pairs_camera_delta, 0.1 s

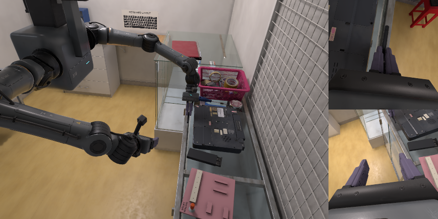R -70 113 800, 26 -1 97, 95 21 -25, 72. L 143 24 1206, -11 99 -2, -99 -11 10, 8. Base. Camera 1758, 2 -80 -60

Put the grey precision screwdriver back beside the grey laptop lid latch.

R: position x=+0 y=+0 z=+0 | L: position x=+4 y=+17 z=+20 rotation rx=+0.5 ry=+0.0 rz=-0.3 grip=-8 | base forward=+0 left=+0 turn_left=+0.0
